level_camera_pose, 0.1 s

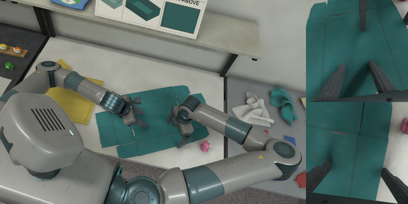R 249 971 440, -1 100 2, 30 2 -96, 128. L 92 965 503, 56 81 17, 29 0 -96, 60. Base. Camera 1745, 12 84 53, 99 -14 0
R562743360499600502530502404128 L523741376556581517529500404060 B500500500

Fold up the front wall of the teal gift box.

R562742361499600502529503404128 L523744376555582517529500404060
